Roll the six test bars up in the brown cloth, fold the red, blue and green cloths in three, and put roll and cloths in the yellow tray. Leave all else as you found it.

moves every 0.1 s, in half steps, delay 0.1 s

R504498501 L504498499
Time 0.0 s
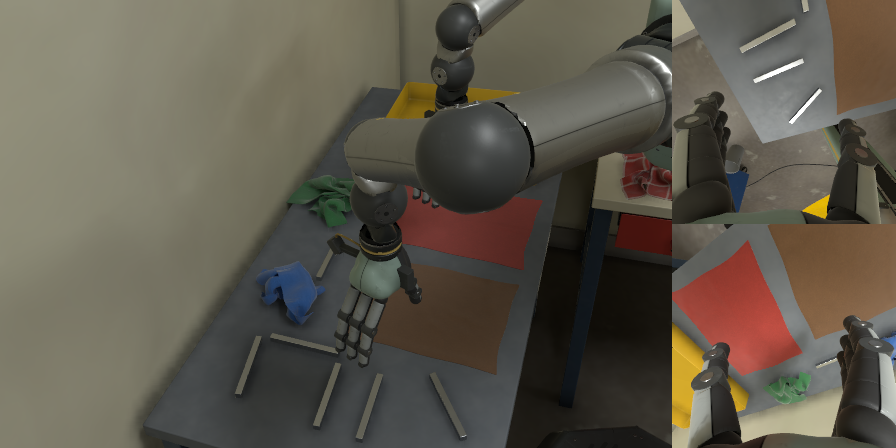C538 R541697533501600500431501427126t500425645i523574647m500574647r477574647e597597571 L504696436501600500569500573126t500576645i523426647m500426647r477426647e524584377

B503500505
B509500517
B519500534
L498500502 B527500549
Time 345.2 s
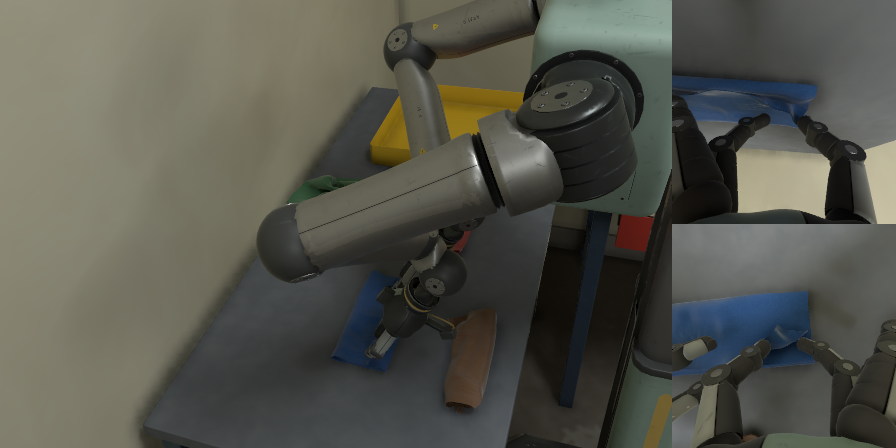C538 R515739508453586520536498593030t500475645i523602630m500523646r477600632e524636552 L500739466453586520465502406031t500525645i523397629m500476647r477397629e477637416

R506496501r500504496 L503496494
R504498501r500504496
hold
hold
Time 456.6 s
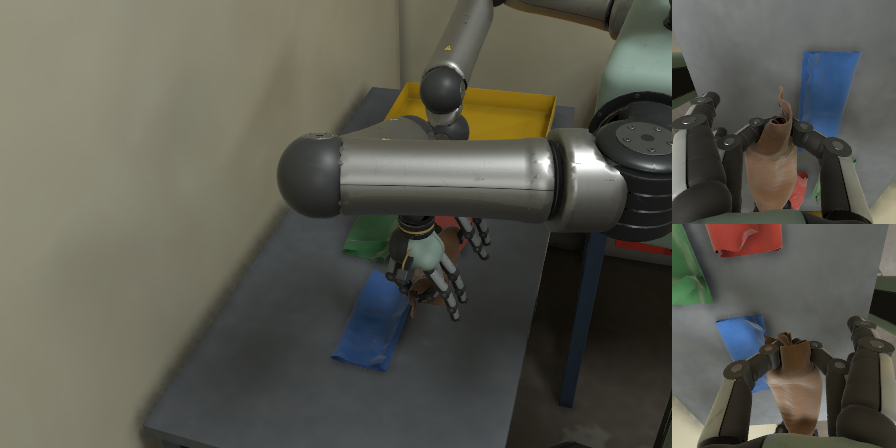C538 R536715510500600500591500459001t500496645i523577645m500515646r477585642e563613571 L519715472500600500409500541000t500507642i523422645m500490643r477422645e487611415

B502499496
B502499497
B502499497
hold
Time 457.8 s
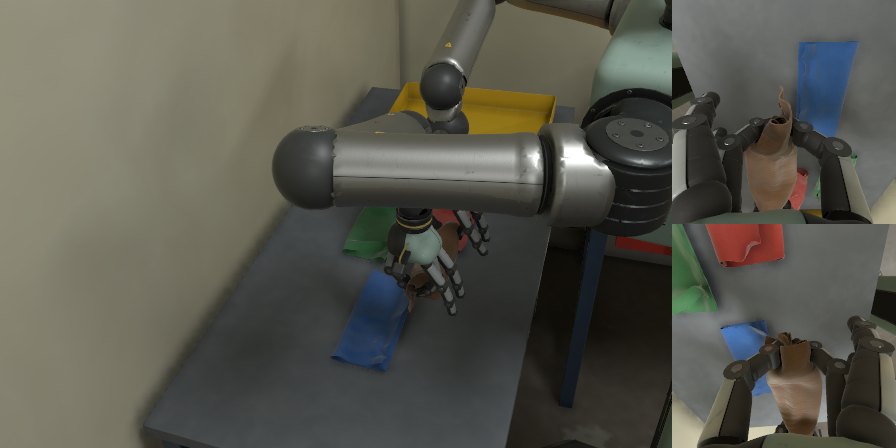C538 R536715514500600500590500457001t500496645i523577645m500515646r477586642e564613573 L518715476500600500410500543000t500507642i523422645m500490643r477422645e485611419

B503499496
B503498495
B503498495
B503498494
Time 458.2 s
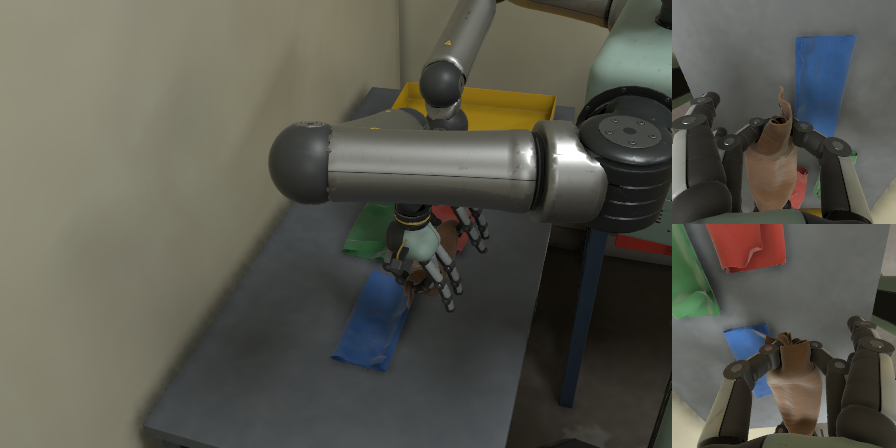C538 R536715516500600500590500456001t500496645i523577645m500515646r477586642e565613576 L517715478500600500410500544000t500507642i523422645m500490643r477422645e484611422

B503498493
B504498493
B504498493
B505498492
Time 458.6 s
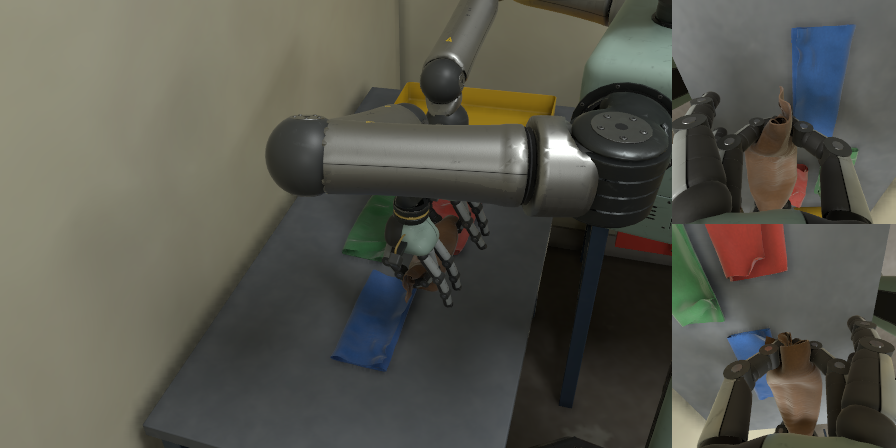C538 R536715519500600500589500454001t500496645i523577645m500515646r477586642e567613578 L517715482500600500411500546000t500507642i523422645m500490643r477422645e482611426

B505497492
B505497492
B504497492
B504498491
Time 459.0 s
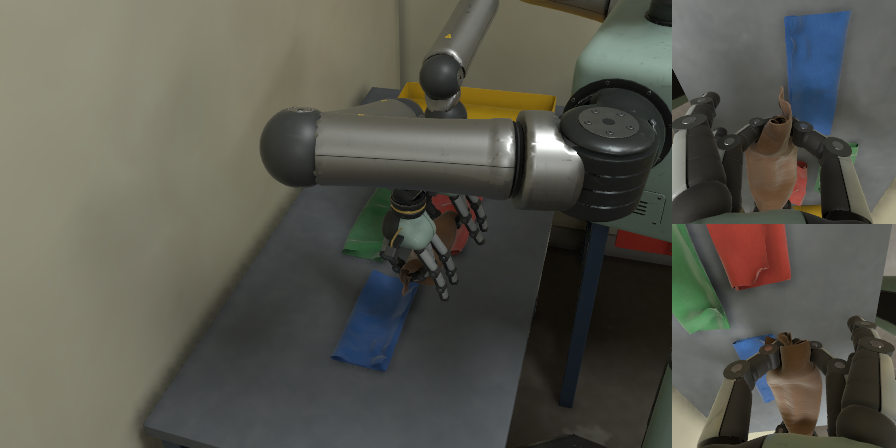C538 R537715523500600500588500452001t500496645i523577645m500515646r477586642e568613581 L516715486500600500412500548000t500507642i523422645m500490643r477422645e481611431

B505498491
B505498492
B505497492
B505497492
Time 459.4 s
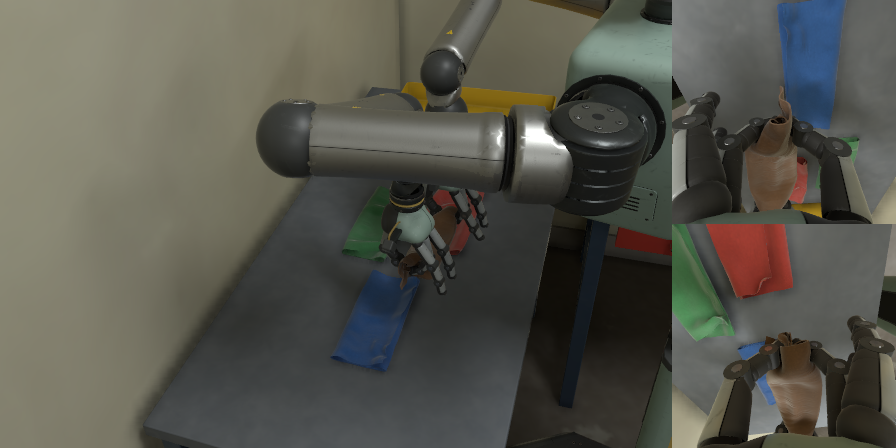C538 R537715527500600500586500450001t500496645i523577645m500515646r477586642e570613584 L516715491500600500414500550000t500507642i523422645m500490643r477422645e479611437

B504497492
B504498493
B504498493
B504498493
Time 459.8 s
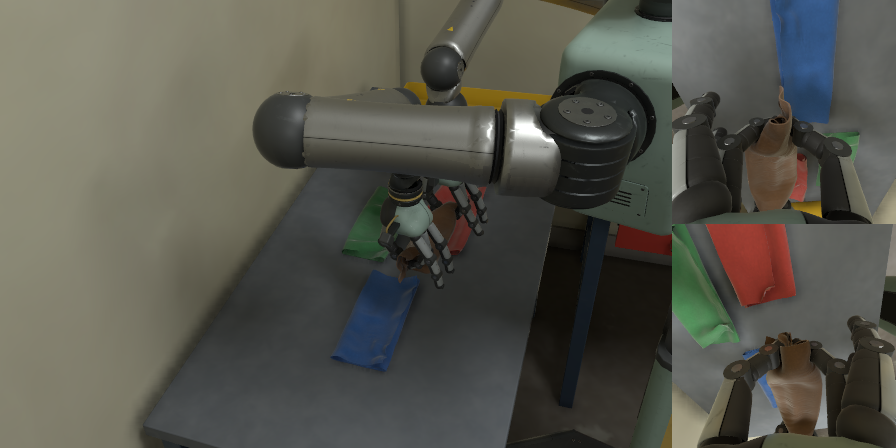C538 R538715531500600500585500448001t500496645i523577645m500515646r477586642e572613587 L516715495500600500415500552000t500507642i523422645m500490643r477422645e477611441

B503498494
B503498495
B503498495
B503499495
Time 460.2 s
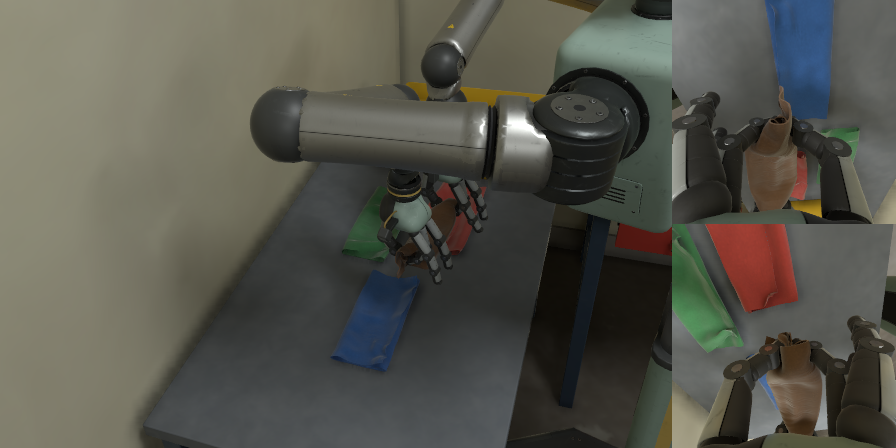C538 R538715533500600500584500446001t500496645i523577645m500515646r477586642e574613589 L516715498500600500416500554000t500507642i523422645m500490643r477422645e476611445

B502499496
B502499497
B502499498
B501500498
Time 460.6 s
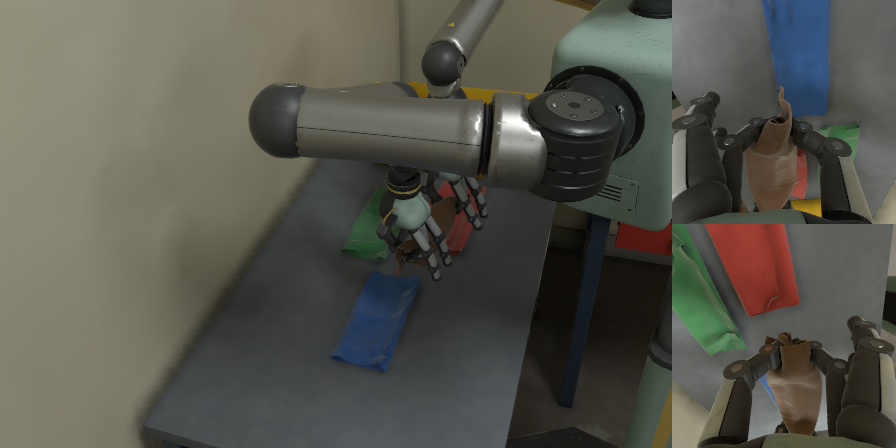C538 R538715535500600500584500446001t500496645i523577645m500515646r477586642e574613590 L516715499500600500416500554000t500507642i523422645m500490643r477422645e476611447

hold
hold
hold
B501499499
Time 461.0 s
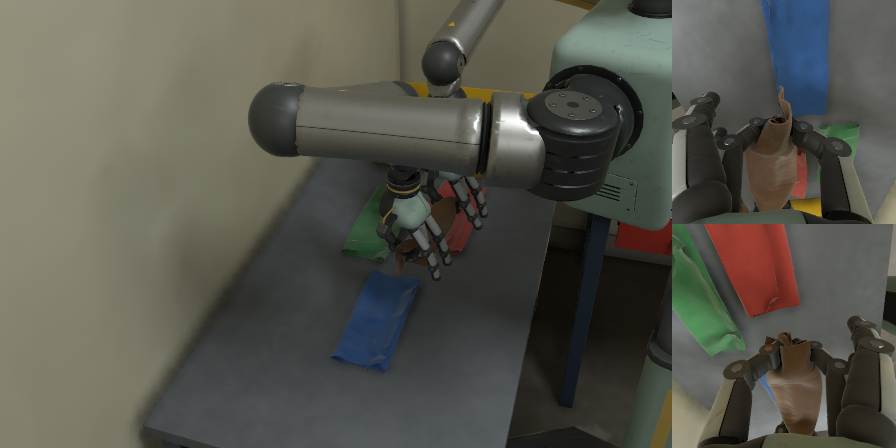C538 R538715535500600500584500445001t500496645i523577645m500515646r477586642e575613590 L516715499500600500416500554000t500507642i523422645m500490643r477422645e476611448

B501499498
B502499497
B502499496
B503499496
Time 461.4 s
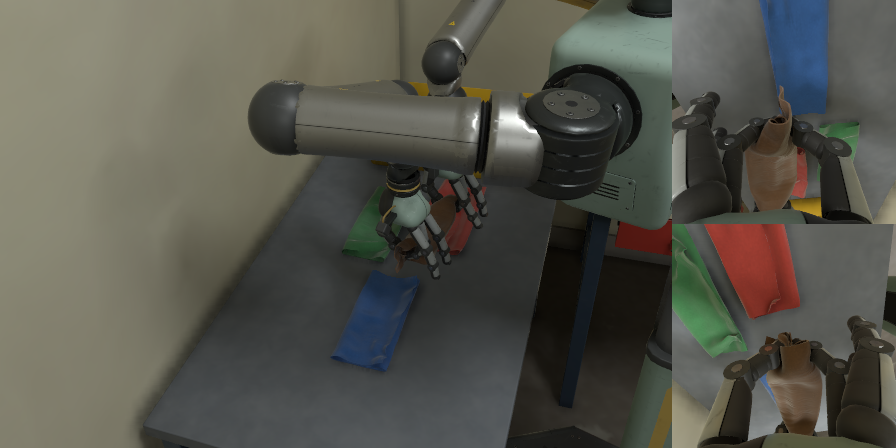C538 R539715536500600500583500445001t500496645i523577645m500515646r477586642e575613591 L516715501500600500417500555000t500507642i523422645m500490643r477422645e475611450

B503499495
B503498495
B503498494
B503498494
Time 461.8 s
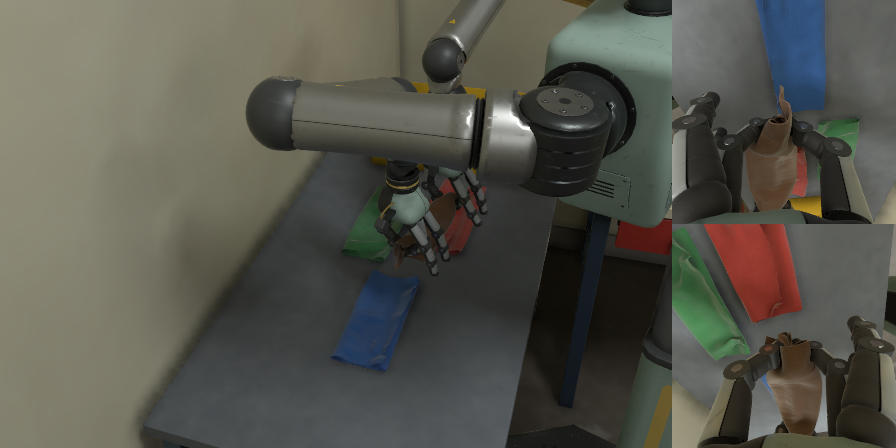C538 R539715538500600500583500443001t500496645i523577645m500515646r477586642e577613593 L515715504500600500417500556000t500507642i523422645m500490643r477422645e474611453

B504498493
B504498493
B505498492
B505497492
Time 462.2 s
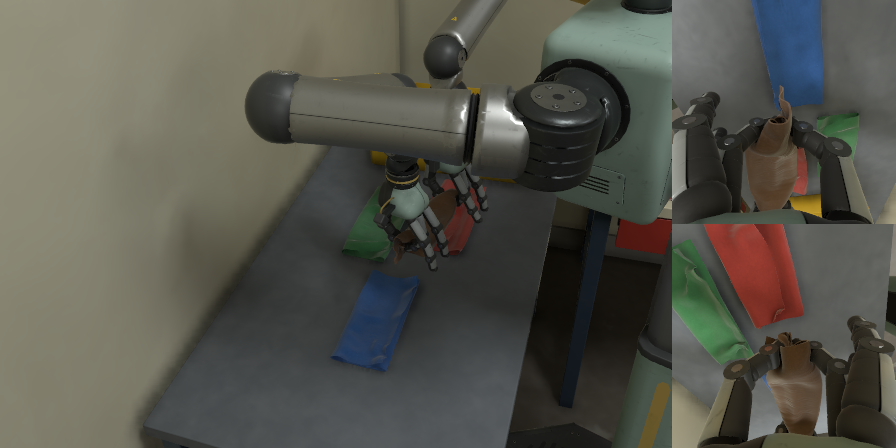C538 R540715542500600500581500442001t500496645i523577645m500515646r477586642e579613596 L515715507500600500419500558000t500507642i523422645m500490643r477422645e473611458

B505497492
B504497492
B504498491
B505498492
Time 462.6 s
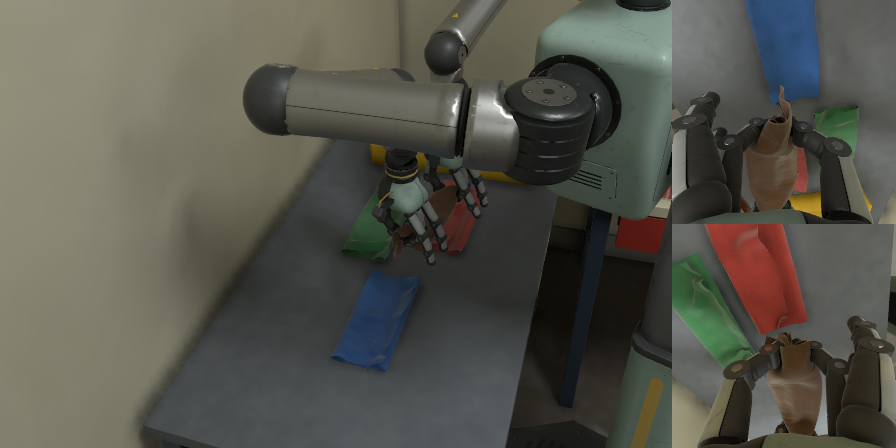C538 R541715546500600500580500439001t500496645i523577645m500515646r477587642e581613598 L516715512500600500420500560000t500507642i523422645m500490643r477422645e472611463

B505497492
B505497492
R502498500 B504498492
B504498492
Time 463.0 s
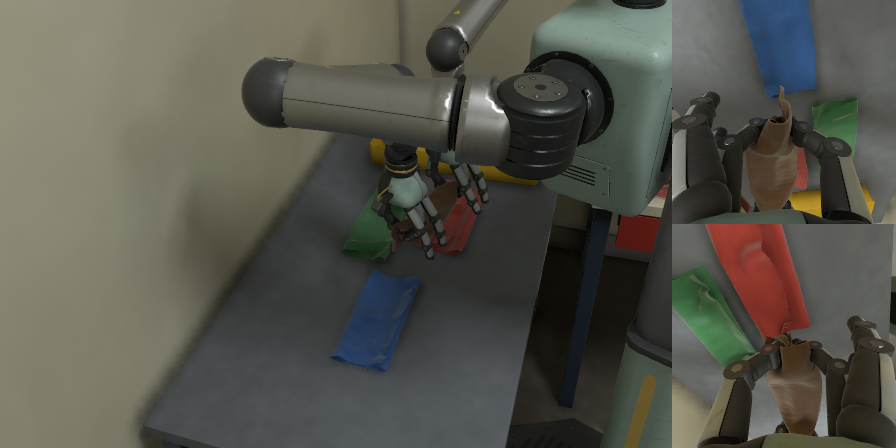C538 R542715549500600500578500438001t500496645i523577645m500515646r477587642e583613601 L516715516500600500422500562000t500507642i523422645m500490643r477422645e471611469

B504497492
B504498493
B504498494
B504498494
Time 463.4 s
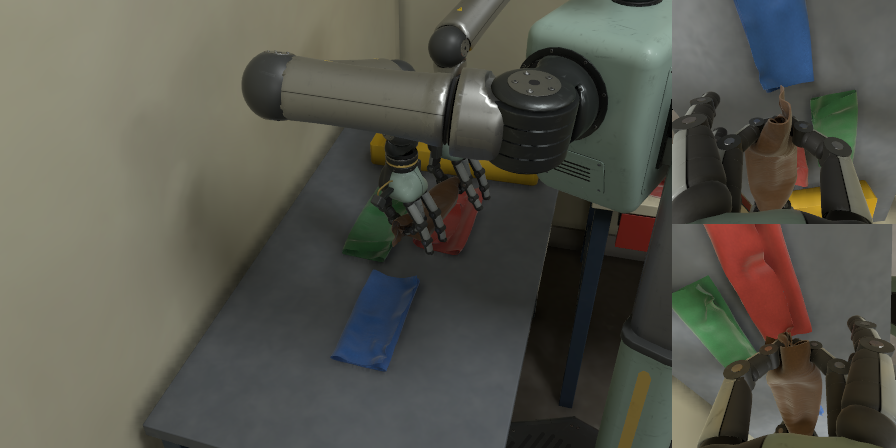C538 R543715552500600500577500436001t500496644i523577645m500515646r477587642e585613603 L516715520500600500423500564000t500507642i523422645m500490643r477422645e470611473

B504498494
B503499495
B502499496
B502499496
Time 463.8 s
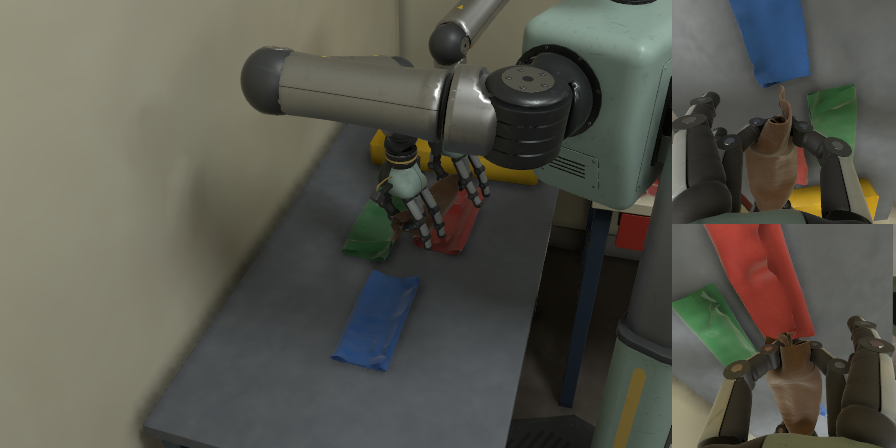C538 R544715555500600500576500435001t500496644i523577645m500515646r477587642e587613605 L516715523500600500424500565000t500507642i523422645m500490643r477422645e470611477

hold
B501499498
hold
B501499499
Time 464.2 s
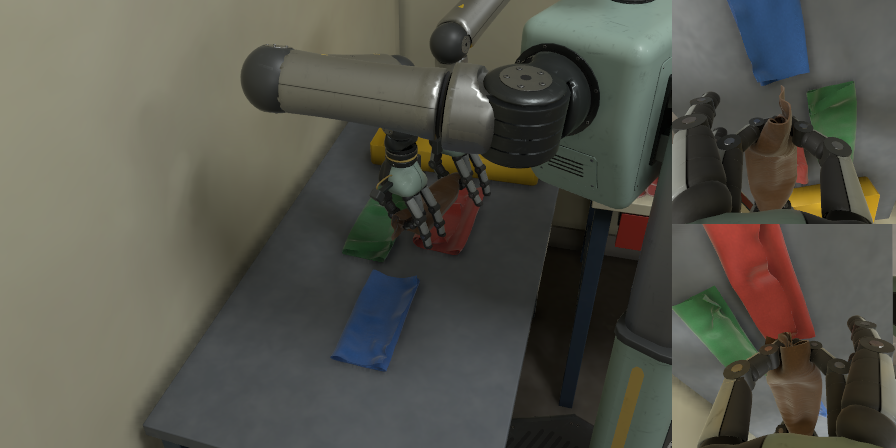C538 R544715556500600500575500434001t500496644i523577645m500515646r477587642e588613606 L517715524500600500424500565000t500507642i523422645m500490643r477422645e470611478

B501500499
B502499497
B503499495
B504498492
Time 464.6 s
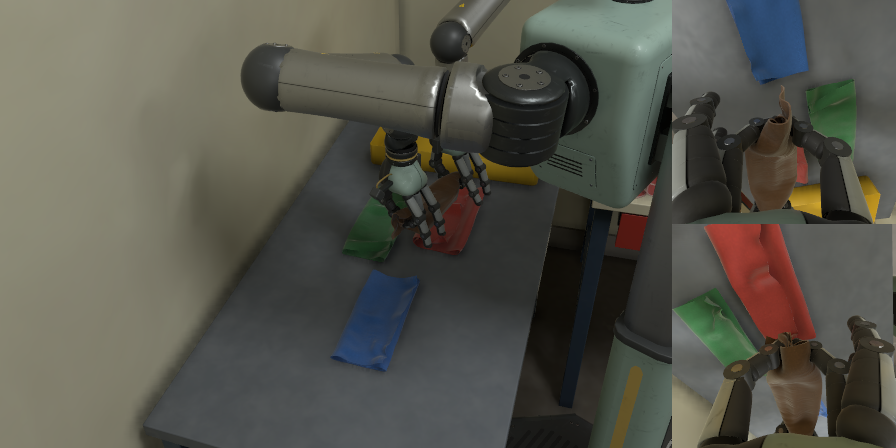C538 R544715557500600500575500434001t500496644i523577645m500515646r477587642e588613607 L517715525500600500425500566000t500507642i523422645m500490643r477422645e469611480

B505497490
B507496488
B508495487
B509495485
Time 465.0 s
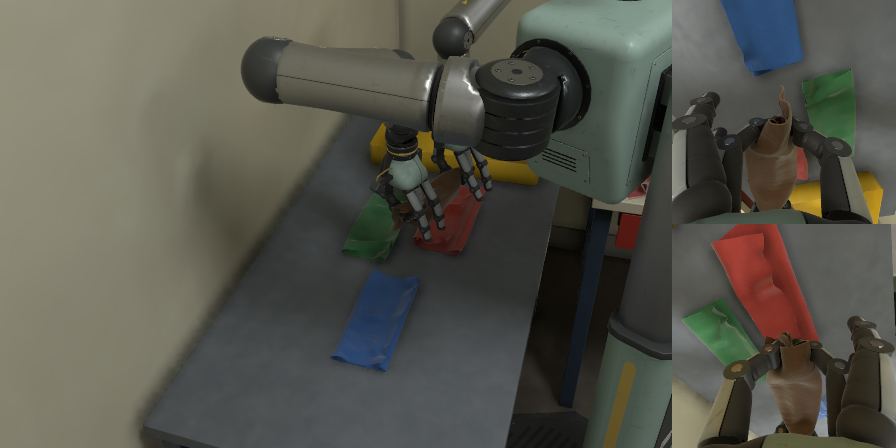C538 R546715562500600500573500431001t500496644i523577645m500515646r477587642e592613610 L517715531500600500427500569000t500507642i523422645m500490643r477422645e469611488

B509495484
B509495484
B508495485
B508496485
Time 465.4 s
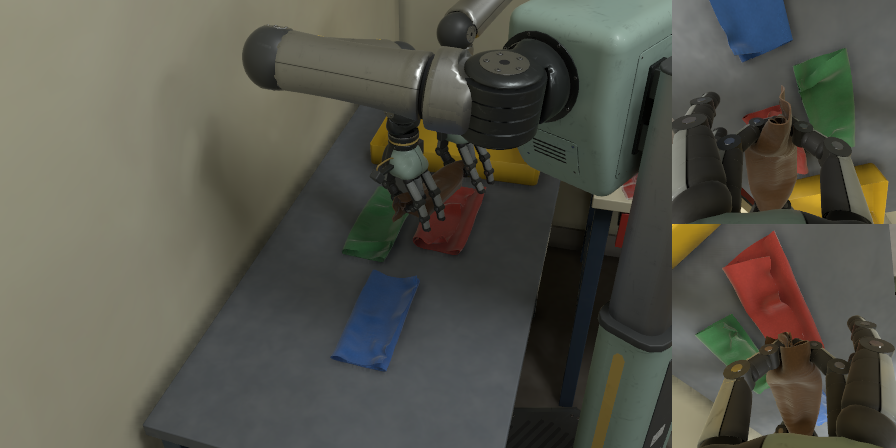C538 R549715569500600500569500428001t500496644i523577645m500515646r477587642e597613615 L519715540500600500431500572000t500507642i523422645m500490643r477422645e468611498

B508496486
B507496488
B506496490
B505497491
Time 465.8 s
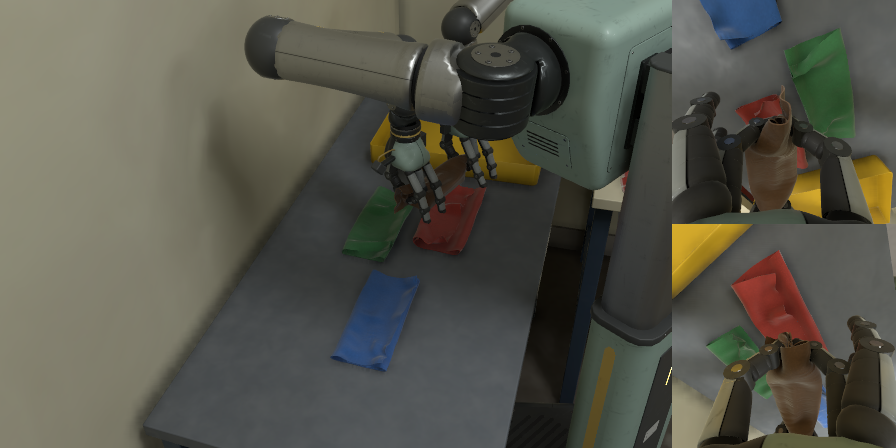C538 R552715575500600500566500425001t500496644i523577645m500515646r477587642e601613618 L521715547500600500434500575000t500507642i523422645m500490643r477422645e468611507

B504498493
hold
B501500499
B501500498
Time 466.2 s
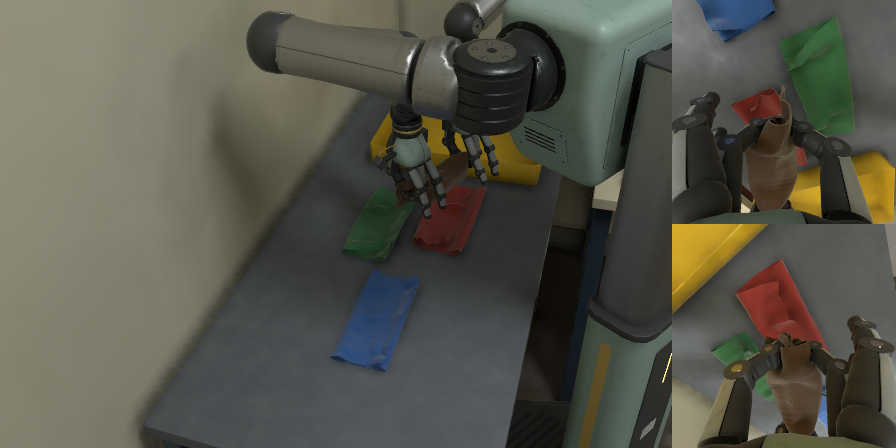C538 R553715576500600500566500424001t500496644i523577645m500515646r477587642e603613620 L521715548500600500434500575000t500507642i523422645m500490643r477422645e468611510

B502499495
B504498493
B506497491
B507496489
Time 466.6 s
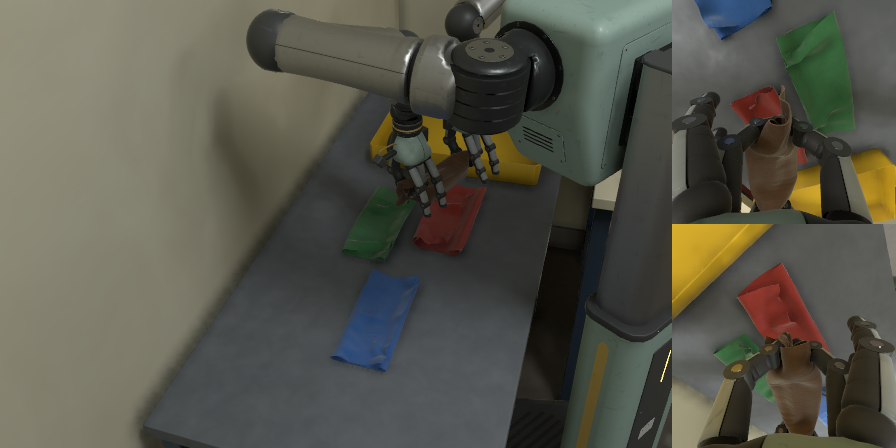C538 R554715579500600500564500423001t500496644i523577645m500515646r477587642e605613621 L522715551500600500436500577000t500507642i523422645m500490643r477422645e468611514

B507495487
B508495486
B509495485
B509495484
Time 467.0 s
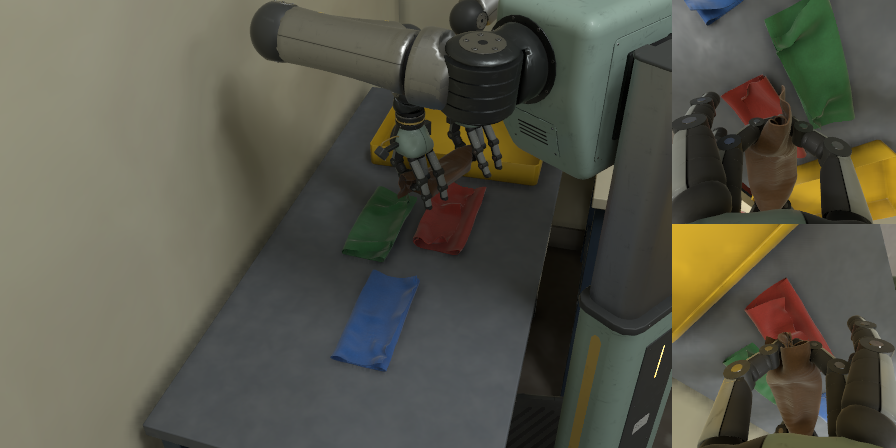C538 R557715585500600500561500421001t500496644i523577645m500515646r477587642e610613625 L524715559500600500439500579000t500507642i523422645m500490643r477422645e469611524

B509495484
B509496484
B508496486
B507496487
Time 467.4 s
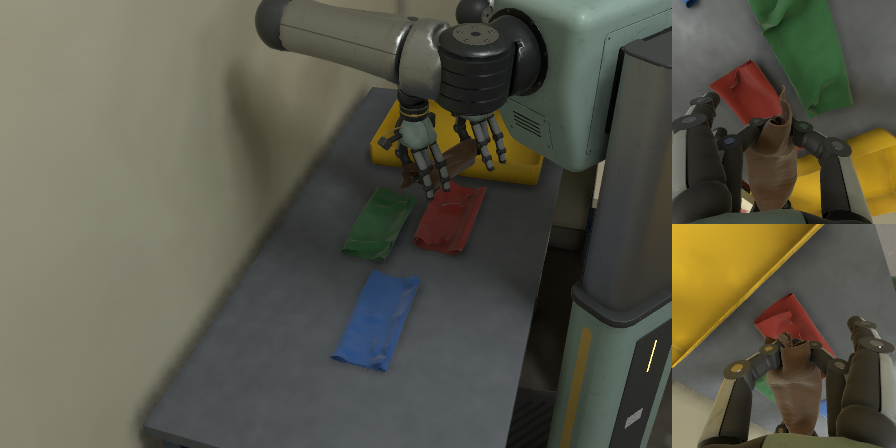C538 R561715591500600500557500418001t500496644i523577645m500515646r477587642e616613628 L526715567500600500443500582000t500507642i523422645m500490643r477422645e470611534

B506496489
B505497491
B504498493
B502499495
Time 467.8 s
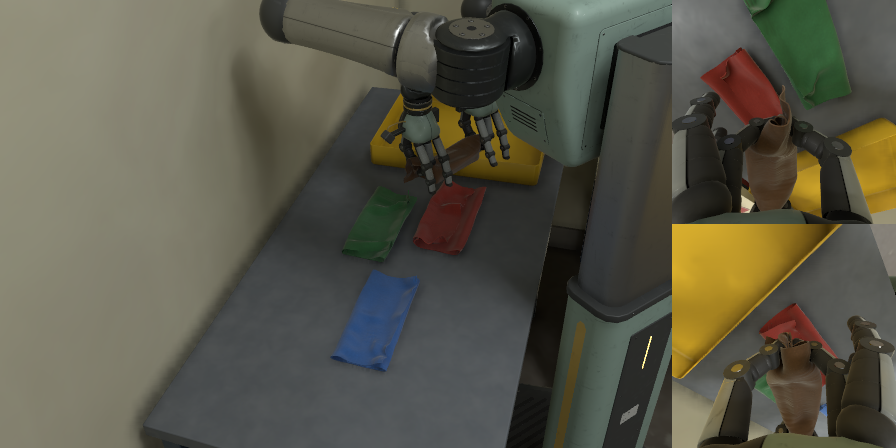C538 R564715595500600500555500416001t500496644i523577645m500515646r477587642e619613631 L529715572500600500445500584000t500507642i523422645m500490643r477422645e471611540

hold
B502499498
B504498494
B506497489
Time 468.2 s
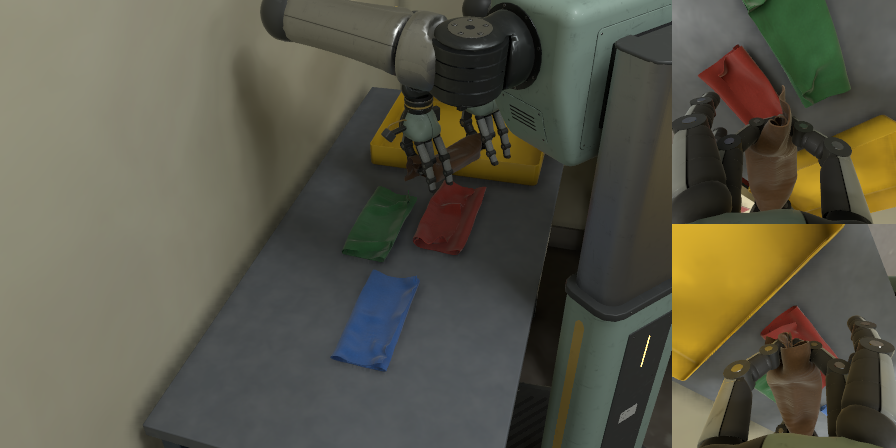C538 R564715595500600501554500416001t500496644i523577645m500515646r477587642e621613631 L529715572500600500446500584000t500507642i523422645m500490643r477422645e471611543

B507496487
B508496488
B506496490
B504498493
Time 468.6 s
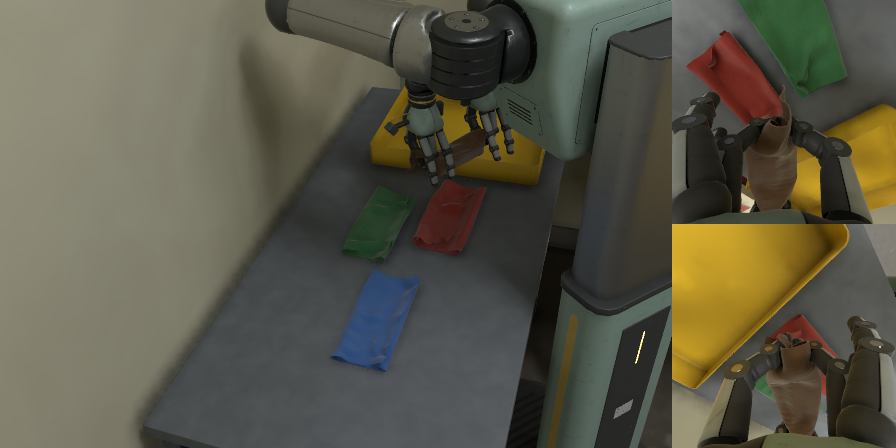C538 R568715601500600500551500414001t500496644i523577645m500515646r477587642e625613634 L532716579500600500449500586000t500507642i523422645m500490643r477422645e473611550

hold
hold
hold
hold
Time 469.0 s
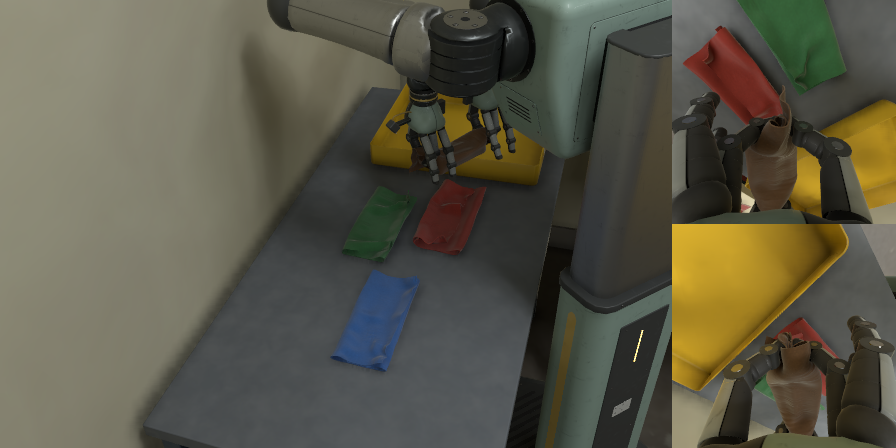C538 R568715601500600500550500414001t500496644i523577645m500515646r477587642e626613634 L532715579500600500450500586000t500507642i523422645m500490643r477422645e473611552

hold
hold
hold
hold
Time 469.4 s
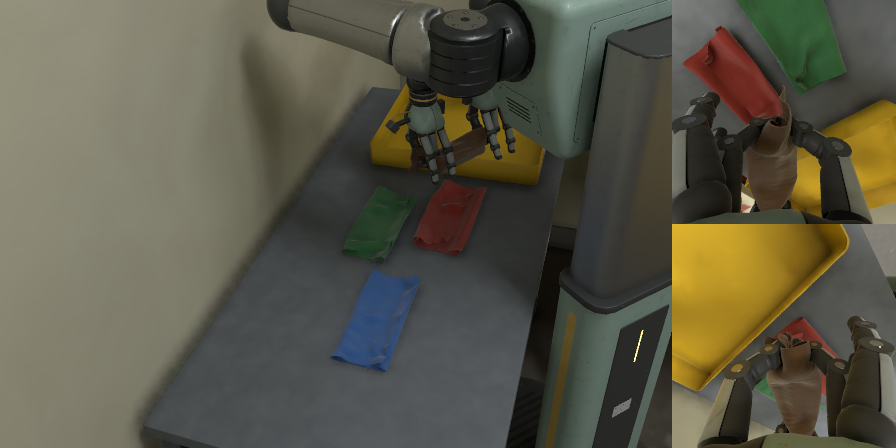C538 R568715601500600500550500414001t500496644i523577645m500515646r477587642e626613634 L532715580500600500450500586000t500507642i523422645m500490643r477422645e473611552

R505496509500496500500 L509496506500496500500
R508496522500492500500 L518496513500492500500
R514498537500488500500 L528498525500486500500
R516498547500484500500 L537498533500482500500
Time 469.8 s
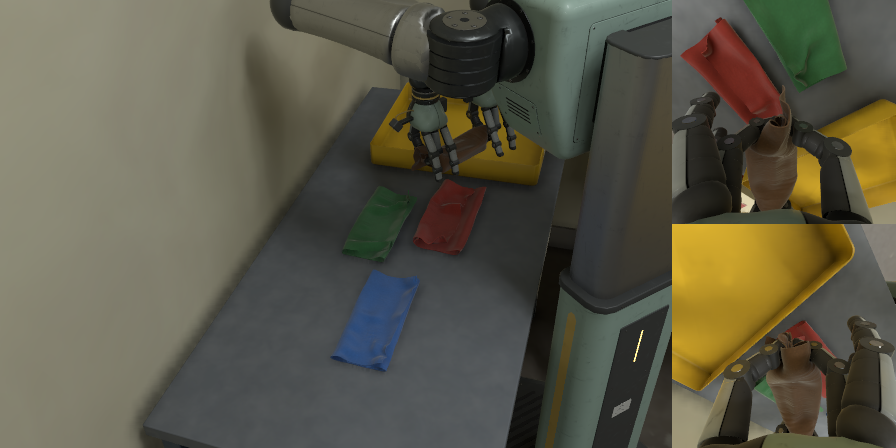C538 R570715605500600500555500416001t500496644i523577645m500515646r477587642e629612635 L535715583500600500444500583000t500507642i523422645m500490643r477422645e476612555

R518496552500482502500 L541496535500480500500
R518496550500482502500 L539496535500480500500
R516496549500482500500 L539496535502480498500
R514496549502482500500 L539496535502480498500
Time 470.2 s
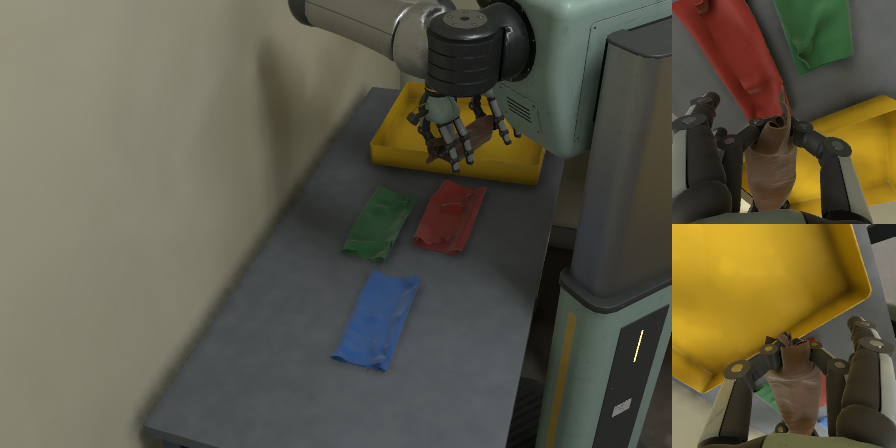C538 R574715617500600500566500424001t500496644i523577645m500515646r477587642e637611636 L543715590500600500433500574000t500507642i523422645m500490643r477422645e483613562

R512496547502480500500 L539498535500480500500e539500533
R514496547500480500500 L541498535500480500500e545488534
R516496547500482500500 L544496538502482498500e547480532
R519498546500484502500 L544498538502484498500e548490528
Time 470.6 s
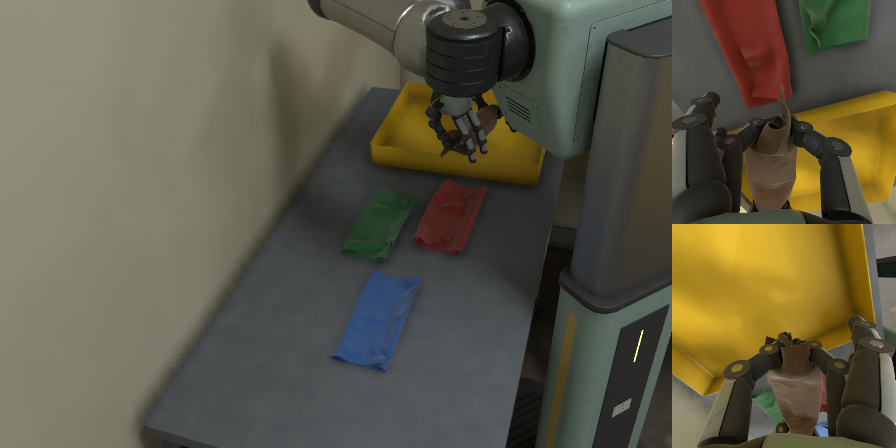C538 R578715630501600501576500435001t500496644i523577645m500515646r477587642e642609636 L552715599500600500422500563000t500507642i523422645m500490643r477422645e492612568

R521500544500484502500 L545498536502484500500
R523500542500484500500 L543500536502486500500
R521494544500484500500 L542496538502486498500
R521500542500484500500e510490500 L541500535500486498500
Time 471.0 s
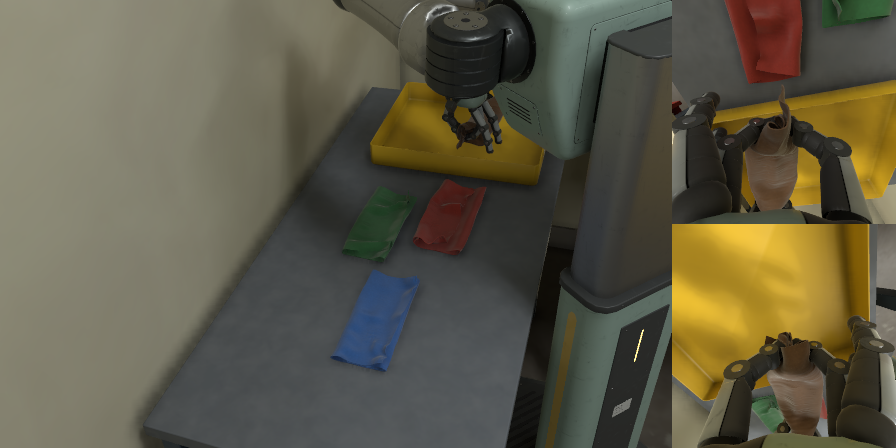C538 R583715639500600500582500443001t500496644i523577645m500515646r477587642e648608636 L560716605500600500417500555000t500507642i523422645m500490643r477422645e502613574

R523500544500484500500 L541498535500486500500
R523500544500486500500 L543498536502486500500
R525502543500486500500 L541502533502486500500
R525500545502484500500 L539500533500484500500
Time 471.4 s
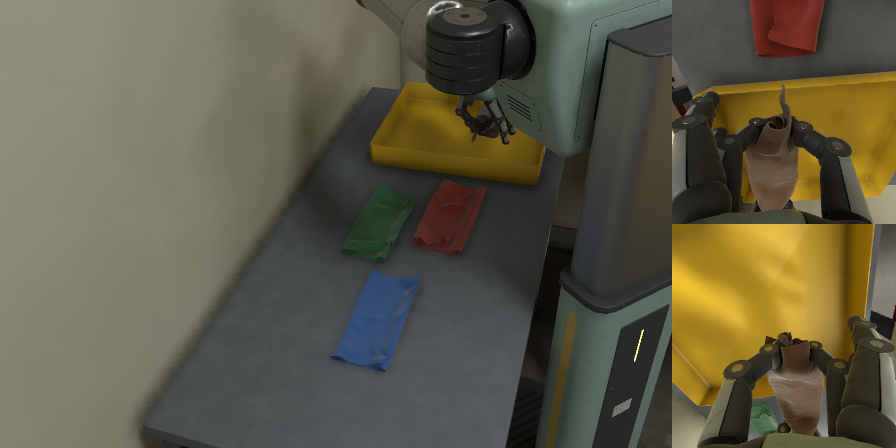C538 R588716650500600500588500453001t500497644i523577645m500515646r477587642e651607635 L569716613500600500411500547000t500507642i523422645m500490643r477422645e513614578

R523504542502484500500 L537506531500486498500
R522512540500486500500 L536516528502488498500
R519526534500490500500 L529528523502490500500
R516536527502492500500 L523534518500492500500
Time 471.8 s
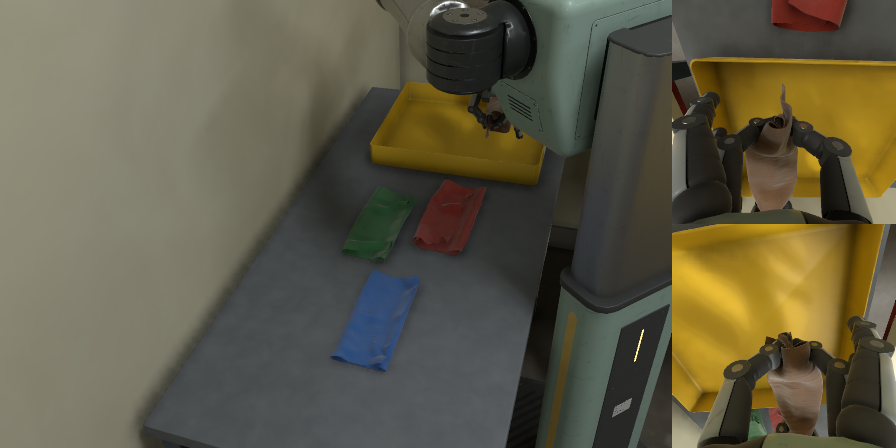C538 R593720659500600499592500462001t500497644i523577645m500515646r477587642e652608635 L577720620500600500407500538000t500507642i523422645m500490643r477422645e523618580

R511534518502494498500 L516532511500494500500
R508522512502496498500 L511522508502496500500
R502510502 L506510501
R500500498
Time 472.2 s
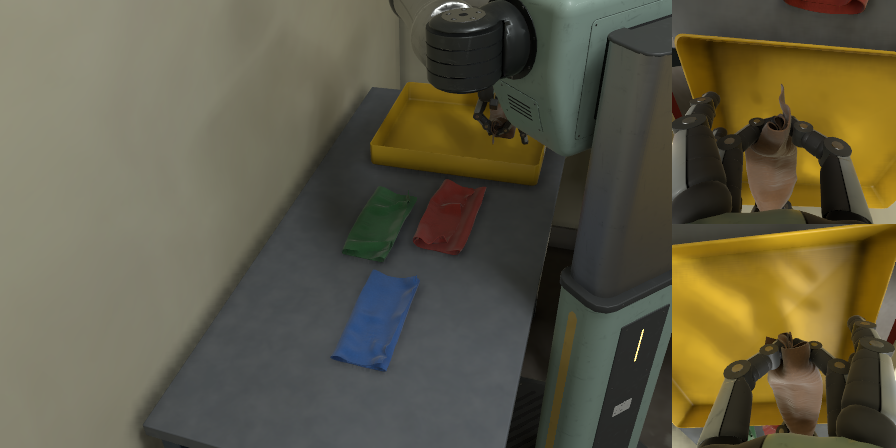C538 R595726662500600500594500465001t500497644i523577645m500515646r477587642e651612636 L580726623500600500406500535000t500507642i523422645m500490643r477422645e528623581

hold
R500496498500498500500
hold
R500496498500500500500 L498498498
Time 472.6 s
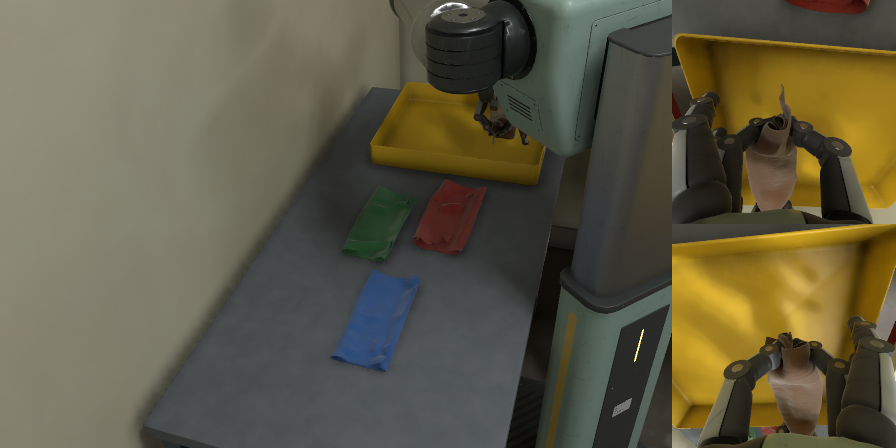C538 R595726662500600500594500466000t500497644i523577645m500515646r477587642e651612636 L580726623500600500406500535000t500507642i523422645m500490643r477422645e528623581

hold
hold
R501498496
R499502496 L499502496
R499510496 L498510498
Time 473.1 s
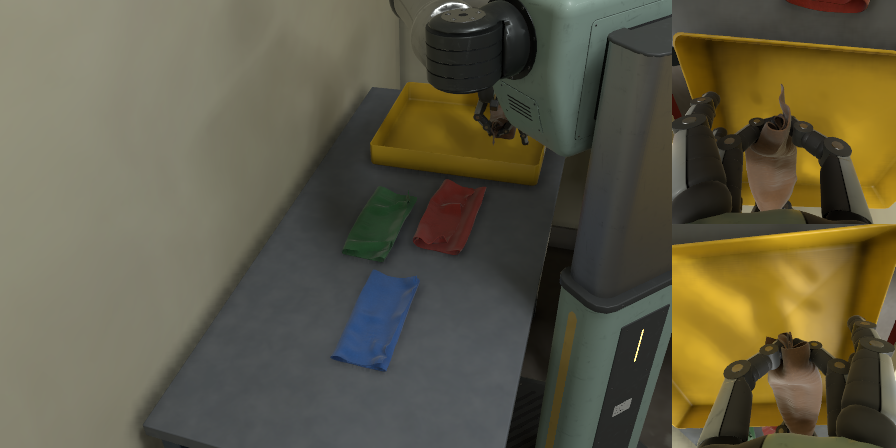C538 R595726662500600500594500465000t500497644i523577645m500515646r477587642e651612636 L580726623500600500406500535000t500507642i523422645m500490643r477422645e528623581

R498516498 L498518498
R498522498 L496522497500498498500
R496524497 L496524497
R494524499500500500500 L494524499
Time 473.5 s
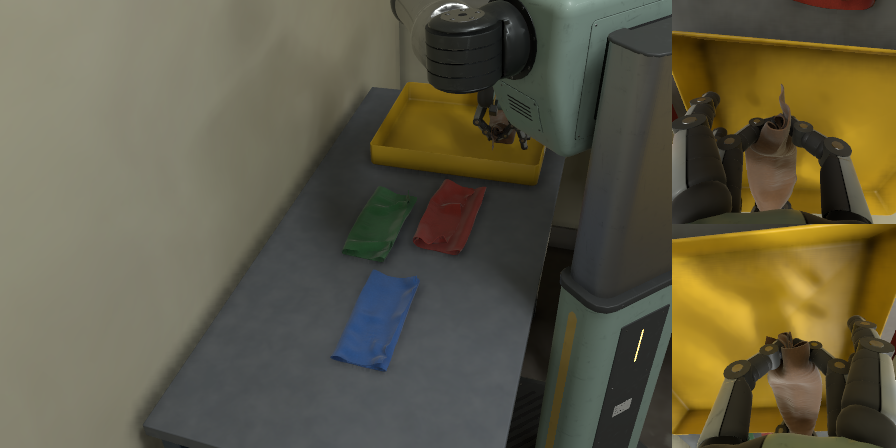C538 R594731662500600500594500465000t500497644i523577645m500515646r477587642e649615636 L580731623500600500406500534000t500507642i523422645m500490643r477422645e528626580

R490522500 L490524498
R488520502 L486522500
R485518504 L483518503
R483518503 L483518503
